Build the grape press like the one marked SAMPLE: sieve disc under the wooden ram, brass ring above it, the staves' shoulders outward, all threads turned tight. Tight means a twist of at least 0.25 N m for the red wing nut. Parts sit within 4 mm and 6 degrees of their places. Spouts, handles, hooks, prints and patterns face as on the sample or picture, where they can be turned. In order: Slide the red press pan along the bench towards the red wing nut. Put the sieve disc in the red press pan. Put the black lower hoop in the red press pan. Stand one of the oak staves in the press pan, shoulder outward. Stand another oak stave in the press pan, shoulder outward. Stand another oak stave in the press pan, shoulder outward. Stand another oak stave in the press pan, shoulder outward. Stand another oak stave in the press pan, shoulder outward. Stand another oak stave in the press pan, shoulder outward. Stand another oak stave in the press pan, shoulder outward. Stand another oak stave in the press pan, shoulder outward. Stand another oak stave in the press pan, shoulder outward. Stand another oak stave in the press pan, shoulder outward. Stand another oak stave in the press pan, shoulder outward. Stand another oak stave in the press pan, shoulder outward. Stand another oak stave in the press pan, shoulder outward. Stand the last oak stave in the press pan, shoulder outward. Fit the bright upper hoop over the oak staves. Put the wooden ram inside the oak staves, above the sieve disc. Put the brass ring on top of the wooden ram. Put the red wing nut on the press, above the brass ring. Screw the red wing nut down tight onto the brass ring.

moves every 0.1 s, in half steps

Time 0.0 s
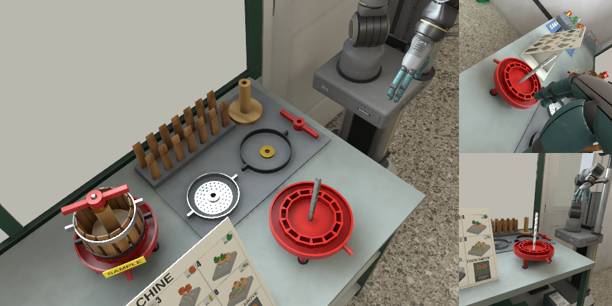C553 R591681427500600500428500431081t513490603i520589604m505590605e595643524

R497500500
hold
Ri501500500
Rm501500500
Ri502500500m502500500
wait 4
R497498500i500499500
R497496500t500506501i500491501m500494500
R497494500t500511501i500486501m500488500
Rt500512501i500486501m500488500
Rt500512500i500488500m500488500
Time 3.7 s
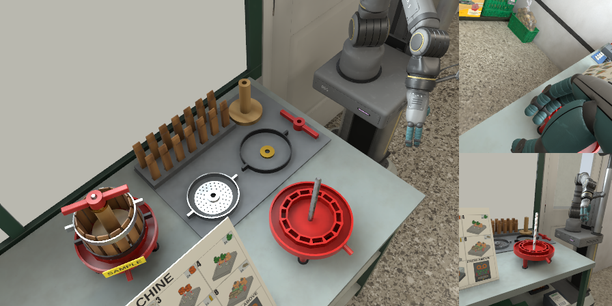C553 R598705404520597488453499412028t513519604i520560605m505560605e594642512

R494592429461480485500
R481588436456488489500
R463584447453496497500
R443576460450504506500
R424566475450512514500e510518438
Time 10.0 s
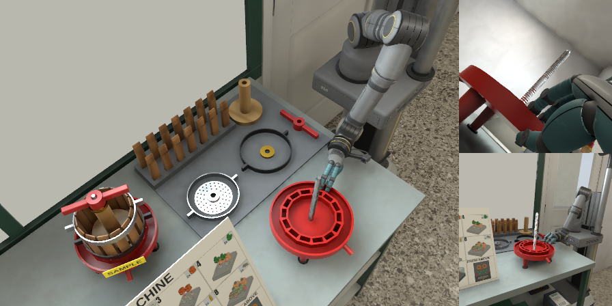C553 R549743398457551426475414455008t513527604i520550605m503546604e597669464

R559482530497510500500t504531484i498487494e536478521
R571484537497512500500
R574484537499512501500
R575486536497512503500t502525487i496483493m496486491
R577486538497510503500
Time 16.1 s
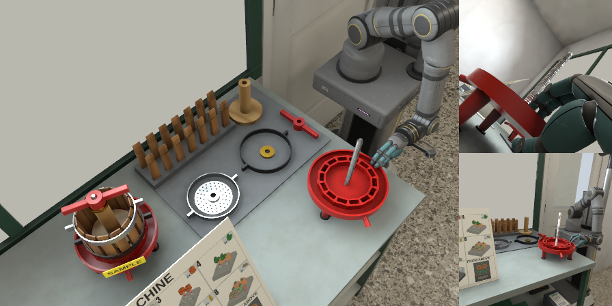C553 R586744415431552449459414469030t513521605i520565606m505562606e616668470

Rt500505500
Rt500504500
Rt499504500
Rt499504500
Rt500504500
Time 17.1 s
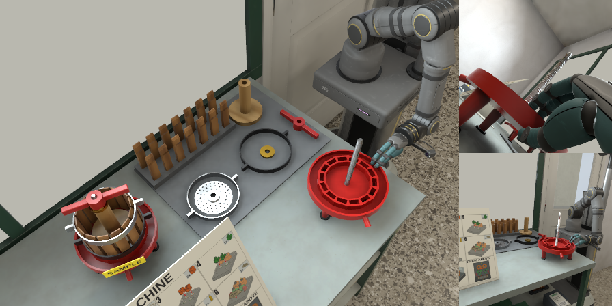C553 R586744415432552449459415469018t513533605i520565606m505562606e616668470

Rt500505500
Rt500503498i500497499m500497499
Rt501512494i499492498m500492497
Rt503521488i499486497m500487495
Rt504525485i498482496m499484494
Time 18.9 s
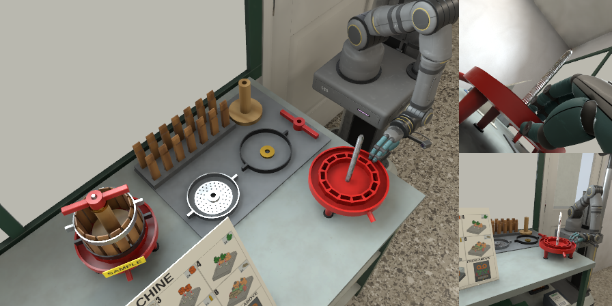C553 R585744420436554445459416465006t515538603i520559605m506555605e615664473

hold
R505502506t502523486i498486496m499489494
hold
hold
hold
R499498501500500500500t503520488i499484496m499487494
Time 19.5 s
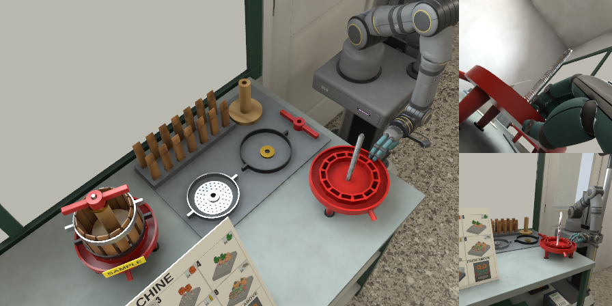C553 R586745421436553445460415466005t514541602i519562605m505557604e616666472

hold
hold
hold
R499498501500500500500
hold
hold
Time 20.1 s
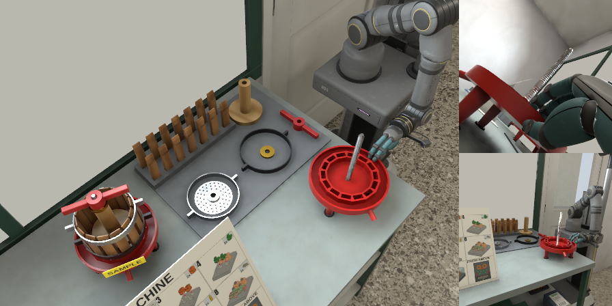C553 R586745421436554445459416465005t514541602i520561605m504556604e615665473

hold
Rt503519489m500488495
Rt501510496i499493499m500494498
Rt500499500i500500501m500500501
Ri500501500m500501500
Rt500498500i500501500m500501499
Rt500497500i500501499m500501499
Rt500496500i500502499m500502499
Rt499483502i500506500m500506500
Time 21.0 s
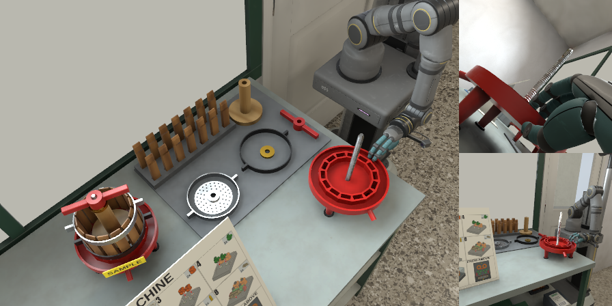C553 R586744421436554445459416465013t514537602i520565605m504560605e616665472

Rt499477502i500506500m501507500
Rt499483502i500503500
Rt499492501i500499500m501500500
R504488504499500501500i500496500m500497500
R512466510498500504500i500495500m500495500
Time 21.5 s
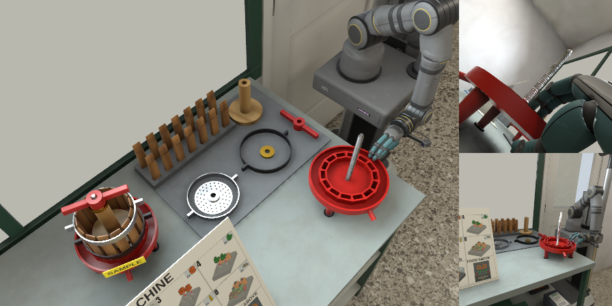C553 R586744421436553445460415466035t512518604i520567605m505564605e616665473

R519448518i500495500
R521440519i500495500
R514452515i500496500
R507472507
hold
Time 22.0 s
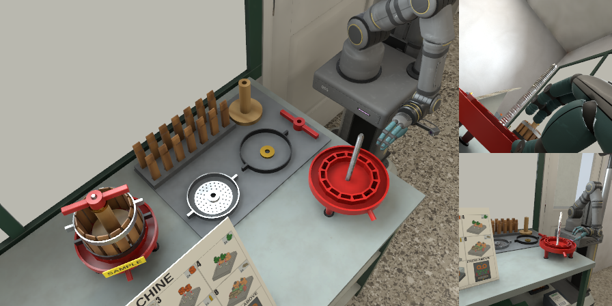C553 R590734424435552445461415466030t512518604i520561605m505561605e614658480

hold
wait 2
Rt500499500i500501501m500499500
Rt500492501i499509502m499491495
Rt500482501i496518501m499480481
Rt500476499i494522499m500477465
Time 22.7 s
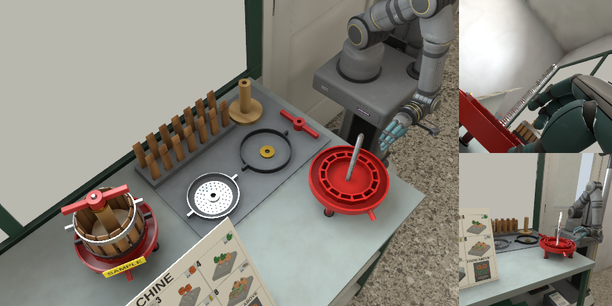C553 R590734424435552445461414466041t512507606i518574607m505545592e614658480

Rt500479498i495519497m500485467
Ri498511498m500496478
Ri498504499m501499492
Rm501500496
Ri499501500
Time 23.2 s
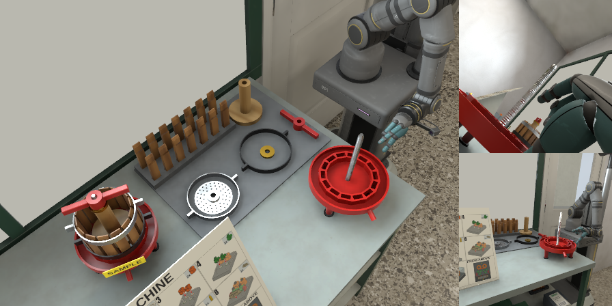C553 R590734424435552445461414466060t512490603i513589604m505536563e614658480

R494496500t500502501i499493502
R475484496500504494500t501508501i500487501
R448466491502508487500t501511501i500488501
R413444486503514477500t500511500i500491499
R386426481504518472500t500509500i500498499
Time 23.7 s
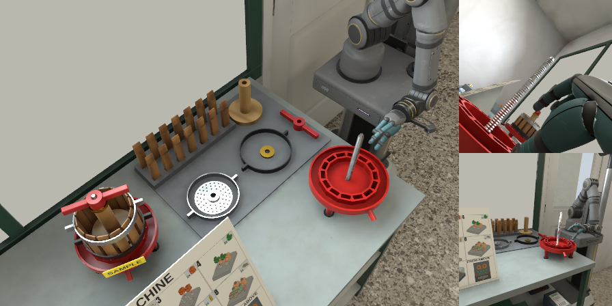C553 R581728422437558449452419467041t513502606i513574605m506536563e608653485

R369414478504520466500t500506499i500498500
R362410476502522465500t500500499i500498500
R361410475501522463500t500503500i500490500m500500499
R358414475498524463500t500500499i500499500m500501500
R352428475495524463500t500504500i500497500
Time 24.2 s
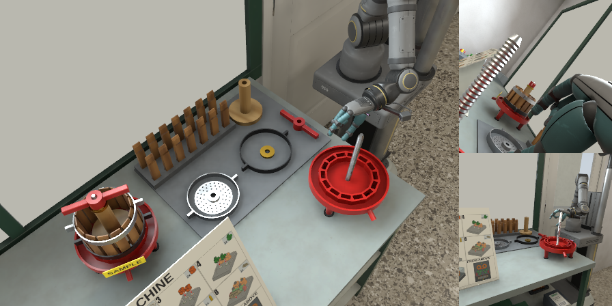C553 R552710417447574460427435476034t513506604i513569605m506537562e594643505

R345446476494524462500t500501500i500504500
R339476473493526460500i500503500
R337502473490526460500t500499500
R342534473488526461500
R347556474485526464500
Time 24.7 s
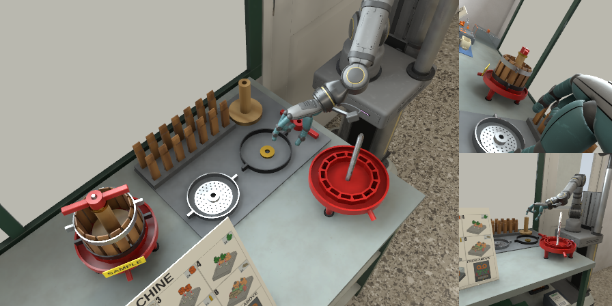C553 R518708411463585463409459495036t513506605i513572605m506537563e589645498

R356576476484524466500
R361590478483524467500
R365598479481524468500
R365602479482524470500
R370606479481522471500
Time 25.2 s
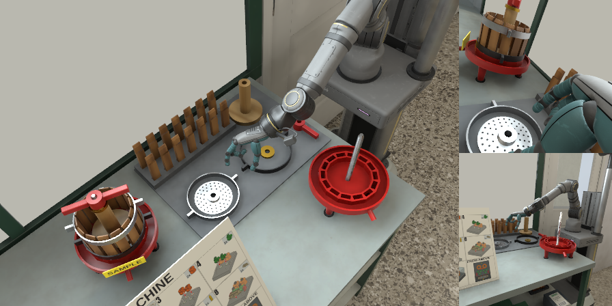C553 R489727406477588458403482516036t513506605i513572605m506537563e574657479

R382610482480522473500
R411606488479520475500e417590468
R445596494481518480500e444574476
R477566497488510487500
hold
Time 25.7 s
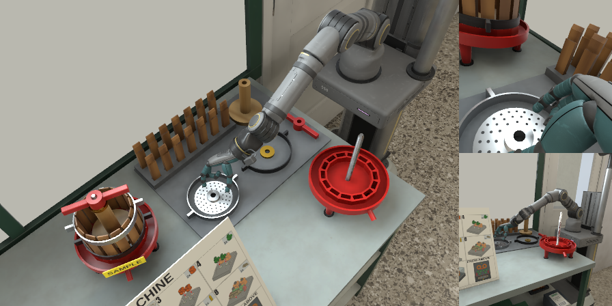C553 R474746403485585450404500529036t513506605i513572605m506537563e558674472

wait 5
R501500501
hold
R501500501
hold
R500500500
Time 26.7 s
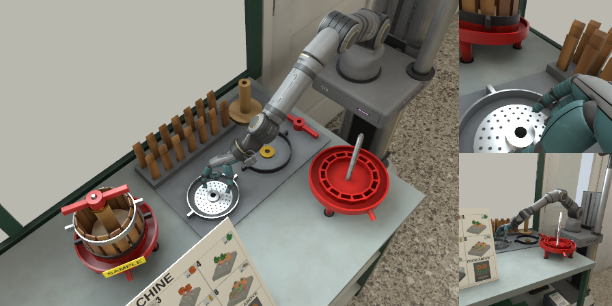C553 R475746403485585449404500529036t513506605i513572605m506537563e558675472

hold
R497508500
R490522498
R486536497
R483542497
R487534495
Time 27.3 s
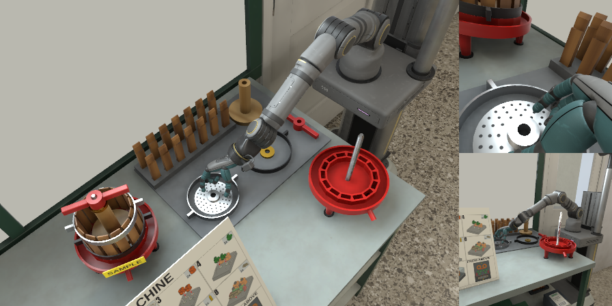C553 R473751402485585449404500529036t513506605i513572605m506537563e556679471

R492520500
hold
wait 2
Rt499503500i500497500
Rt499505500i500495500
hold
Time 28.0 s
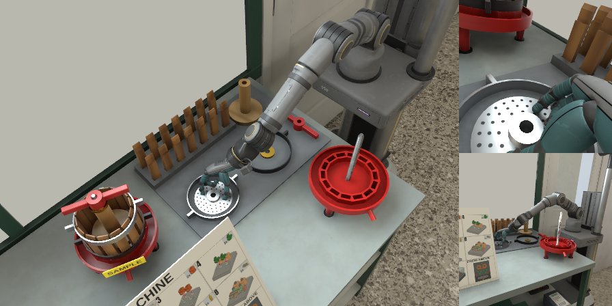C553 R472754402485585449404500529034t514507605i513570605m506537563e555681470

Ri500495500
Rt499504500i500495500
Rt499504500i500495500
Rt499504500i500495500
Rt499504500i500495500
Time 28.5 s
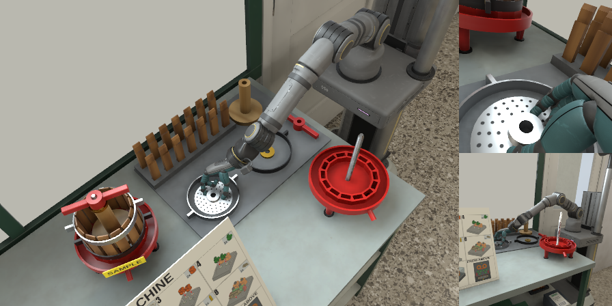C553 R472754402485585449404500529027t514511605i513563605m506537563e555681470

Rt499504500i500495500
Rt499505500i499500500
Rt499505500i500501500
Rt499505500
Rt499505500
Rt499506500
Rt499505499i500494499
Rt500512497i501487497m500500497
Rt500519495i502480495
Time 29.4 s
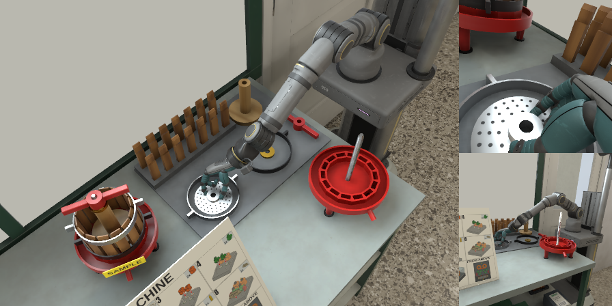C553 R472754402485585449404500529020t514517605i513562605m506537561e555681470

Rt500520495i502481495
Ri502481495m500500497
hold
Rt501520495m500500497
Rm500500497
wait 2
R513480502m500500498
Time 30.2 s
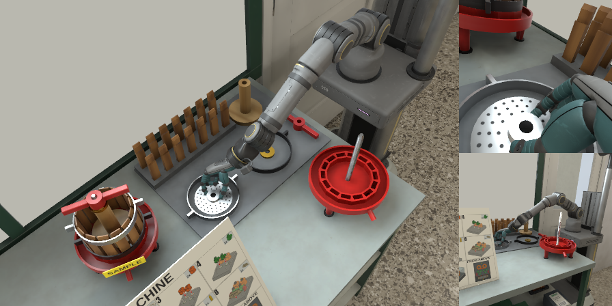C553 R472754402485585449404500529019t513517605i512561605m506537555e555681470

R528456504
R558426503t501517496i503484497m500500498
R585410505t501519495i503482496m500501499
R607400506i503481495e583406526
R620398505
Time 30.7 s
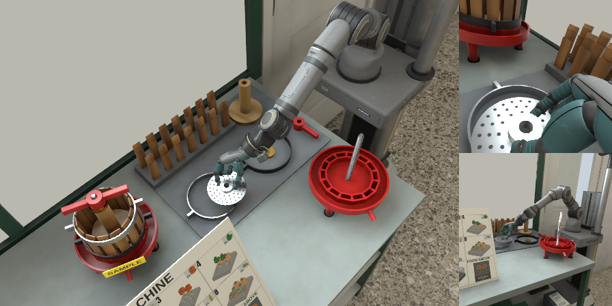C553 R485740403485585449404500529019t512518605i512561605m506538553e565667474

R627396504t502519495
R630396504
R630396504
R630396504
R630398504
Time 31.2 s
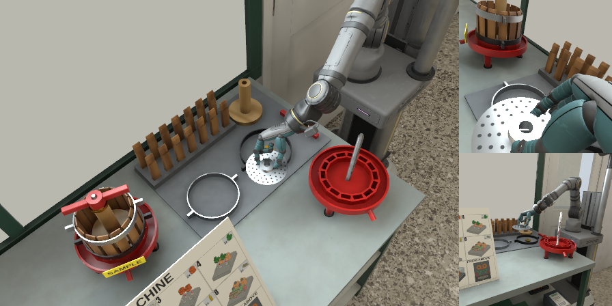C553 R512718404484585449404500529019t512518605i512561605m506538553e581651486

R630396504
R632398502
R632398502
R633402504
R636408504
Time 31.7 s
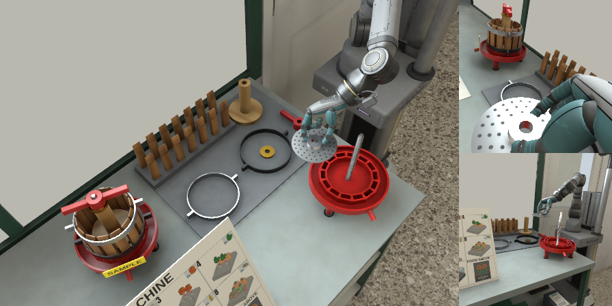C553 R540697405484585449404500529019t512518605i512561605m506538553e590645499

R637426502
R632452502
R603488502
R568516502
R534524501
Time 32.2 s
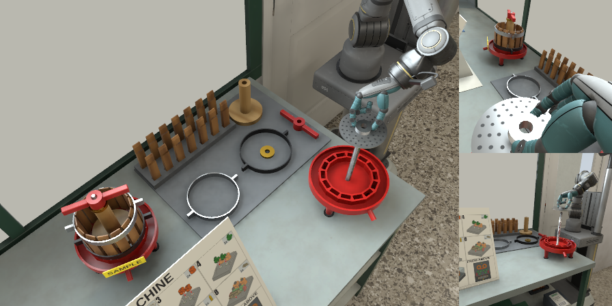C553 R565689406484585449404500529019t512518605i512561605m506538553e593644502

hold
hold
hold
hold
hold
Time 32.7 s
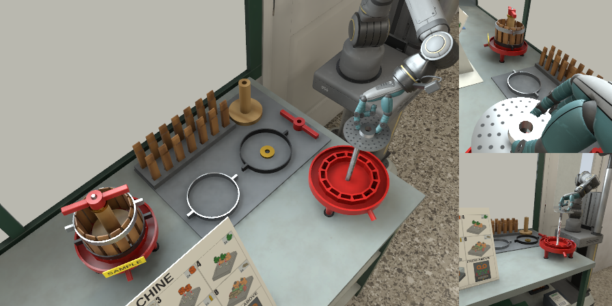C553 R567691406485585449404500529019t512518605i512561605m506538553e594644502

R496498501t504519495
hold
R494496503
R496496501
hold
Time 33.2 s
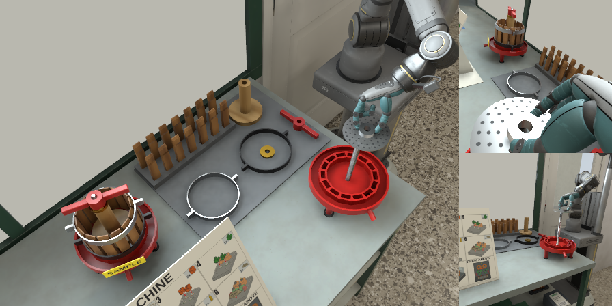C553 R567691406485585449404500529019t514518605i512561605m506538553e594644502

hold
Rt501519495
R496498501
R490500501499500501500
R483504500498500504500
R483512500
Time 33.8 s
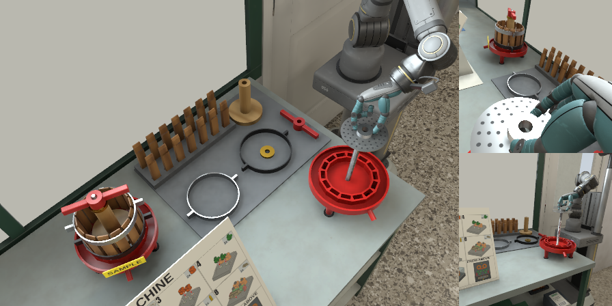C553 R565691405483584449404499529019t514518605i512561605m506538553e593644502

R487520498497500503500
R494532500
R497544500
R499558501
R499568501
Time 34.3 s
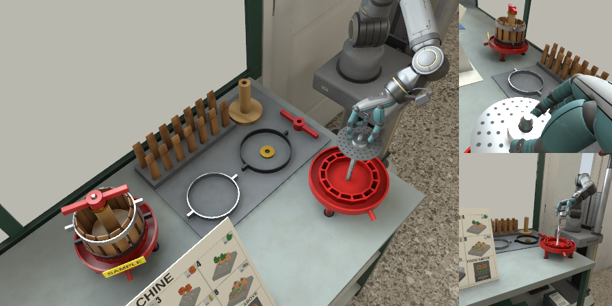C553 R564701405483584448404498529019t514518605i512561605m506538553e593644500

R499572501
R499574501t500519495
R499576501
R499576501
R499576501
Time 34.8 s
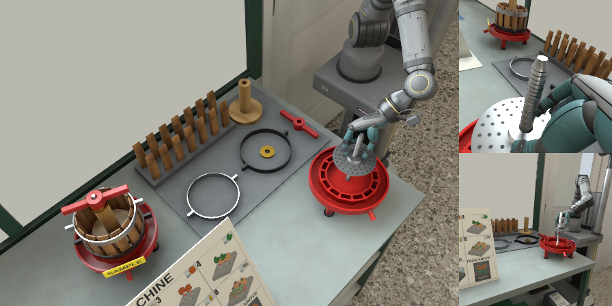C553 R564717405483584448404498529019t512518605i512561605m506538553e593646495

R499574501
R497574503e510514463
R499574501
R500572503
R500564503
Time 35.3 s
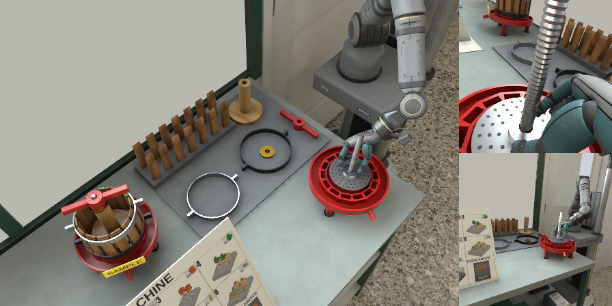C553 R564734405483584448404498529019t512518605i512561605m506538553e595649487

R497550503
R497532503
R499516501
hold
hold
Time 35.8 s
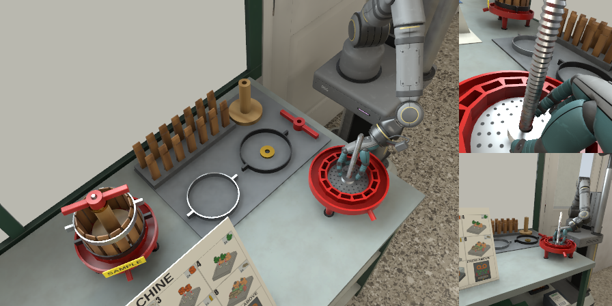C553 R564740405483584448404498529019t513518605i512561605m506538553e595651484

hold
Rt501514497i502485497
Rt500505499i501495499
Rt500499500i500501500
Rt500499500i500501500
Rt500498500i500501500
Rt499498500i500502500
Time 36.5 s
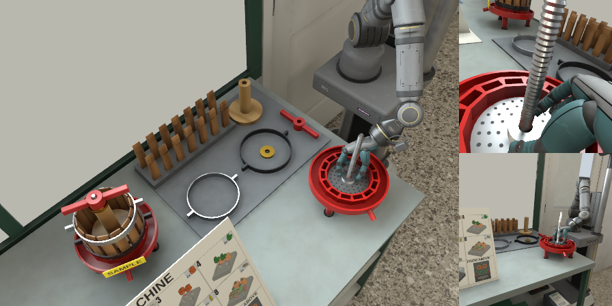C553 R565740405483584448404498529023t514516605i512564606m506538553e595651484

Rt499494500i500505500m500500501
Rt499488500i500509500m500499504
Rt498487500m500500505
Rt498489499m500500505
Rm500500505
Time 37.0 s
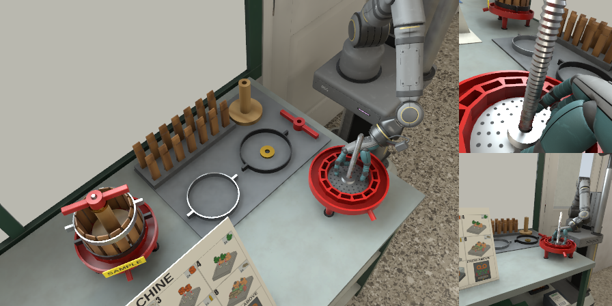C553 R564740405483584448404498529039t513503604i512572606m506538558e595651484

hold
Rt499499500m500499503
Rt499500500
Rt499501500
Rt499502500
Rt499503500
Rt499504500
Rt499504500
Rt499504500
R497496500t499504500
R497476500
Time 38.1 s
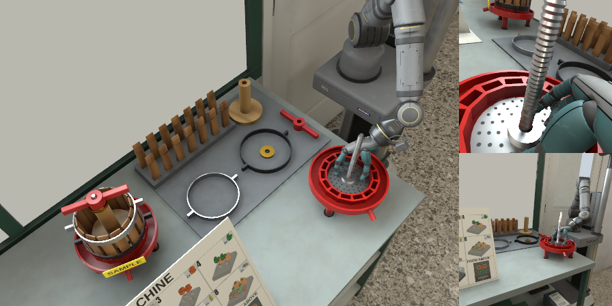C553 R565740405483584448404498529036t513506604i512573606m506537562e595651484

R497452503
R500426508t500500501
R502414517
R509408530t501499500
R512408541
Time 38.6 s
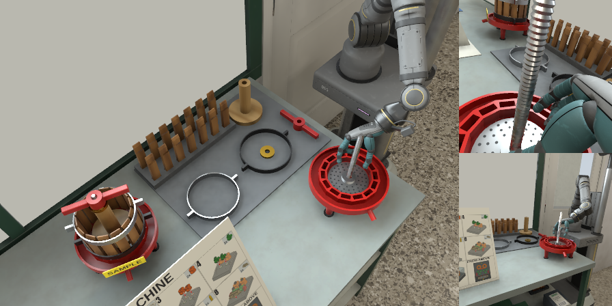C553 R565725407483584448404498529035t512507605i512573606m506537562e594647493

R513418543
R510434537
R505462523
R503482511
hold
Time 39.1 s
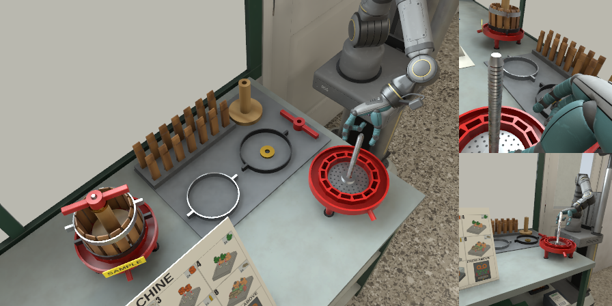C553 R567713414483584448404498529035t513507604i512573606m506537562e594643505

hold
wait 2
Rt500498500i501502500m499500503
Rt500493501i503508501m499504519
Rt500487500i505513500m499524537
Rt500486499i505512499m499544537
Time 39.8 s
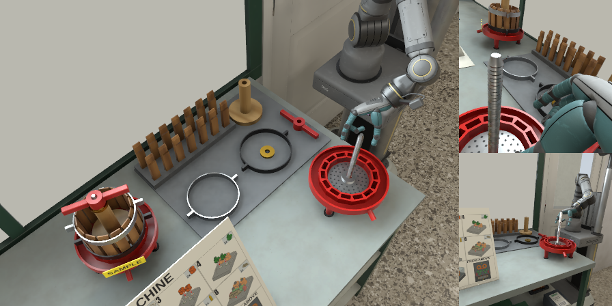C553 R568713414483584448404498529049t512500605i515581606m504541583e594643505

Rt500490498i505508498m499544522
Rm502532507
Rm502516500
hold
hold
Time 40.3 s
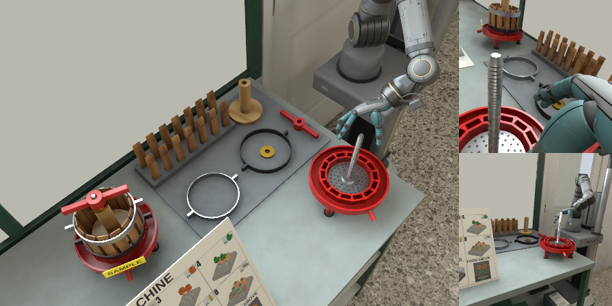C553 R568713414483584448404498529081t512490603i520588605m505589605e594643505

R497496500t500509501i500495500m500495500
R497494500t500515501i500490500m500489500
Rt500516501i500489500m500487500
Rt500513500m500487500
Rt500513500i501492499m500488500
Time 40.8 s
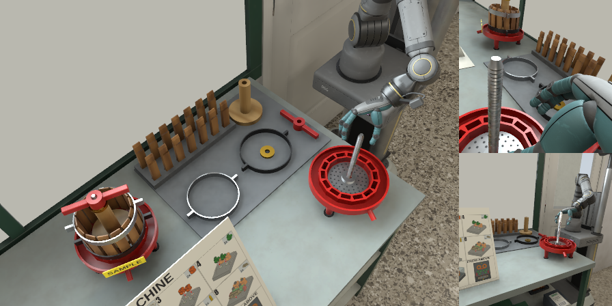C553 R567712414483584448404498529054t512508604i520575605m505574605e594643505

Rt500512500i500489500m500488500
Rt500506500i500488500m500488500
Rt500503500i500493500m500495500
R497498500501500501500t500503500i500495500m500496500
R490492501503498503500i500499500m500499500
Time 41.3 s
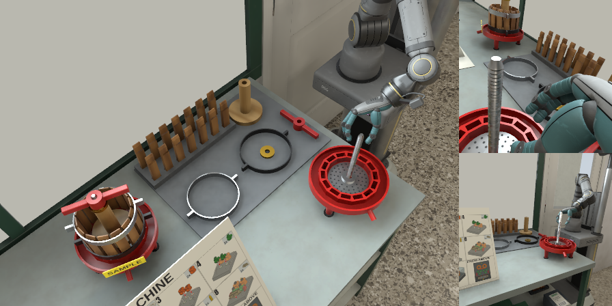C553 R567712414483584448404498529032t512517604i520562605m505562605e594643505

R474480505503492506500t500499500i500498500
R454464513504482510500t500502500i500498500m500499500
R436452522508474514500t501509498i500494499m500495499
R418444533512466519500t500502500i500499500m500499500e480496572
R407448544515462519500t500499500e468500583
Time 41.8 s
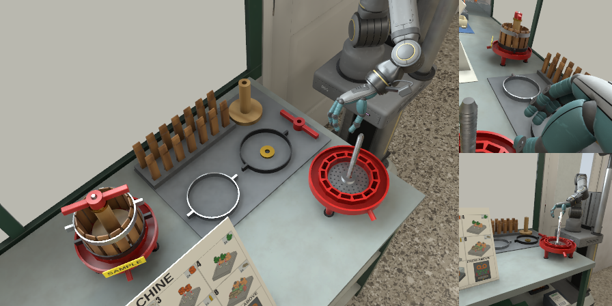C553 R556703418483585450402487512024t513522604i520558605m505559605e593642513

R401460555519456518500t500496501e452506592
R401484564522452515500e444514595
R408512568526446513500e432522594
R423542567528442509500e424532588
R442568561527442505500e420540578
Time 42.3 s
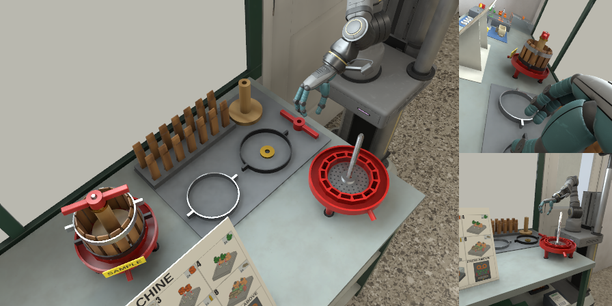C553 R537704431492591461407479471029t513519605i520560605m505560605e580646533

R465588550524442502500e420548567
R486596538518444499500e425550552
R502592528516450499500e434546541
R512576519511458497500e448538527
R514554512509470497500e464528517
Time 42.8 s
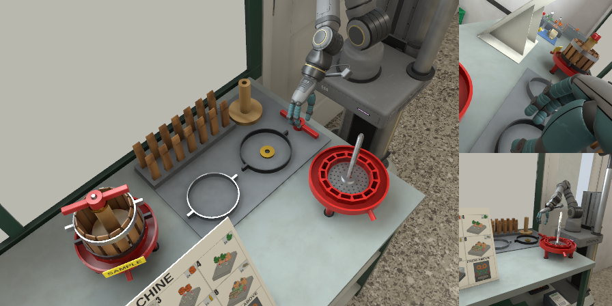C553 R536723439505596472425485436029t513519605i520560605m505560605e564655544

R511532506e480516508
R503512503501494499500
hold
hold
hold
B500501500
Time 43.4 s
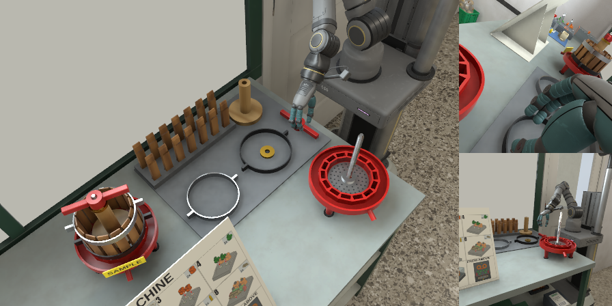C553 R537725440507596473428486432029t513519605i520560605m505560605e562658545

B498509499
B494524498
B490539497
B489546497
B490541497
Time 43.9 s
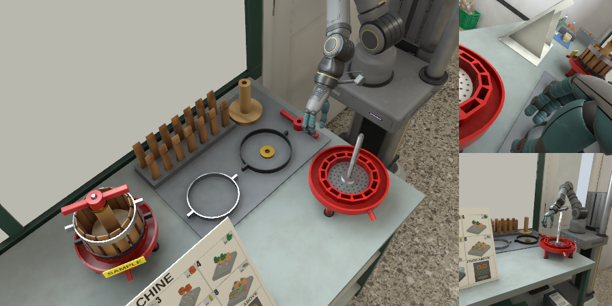C553 R547725433507596473427486433029t513519605i520560605m505560605e573658538

B493527498
hold
hold
hold
hold
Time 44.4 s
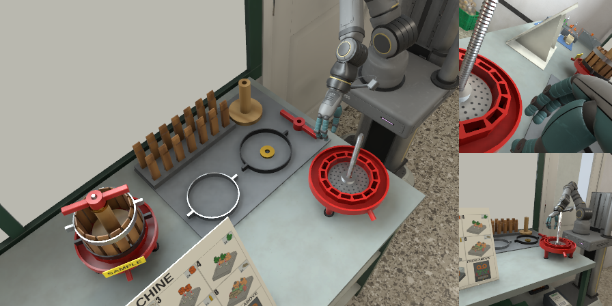C553 R552725430507596473427486433029t513519605i520560605m505560605e579658535

hold
hold
hold
R481512518
R459524538500498500500
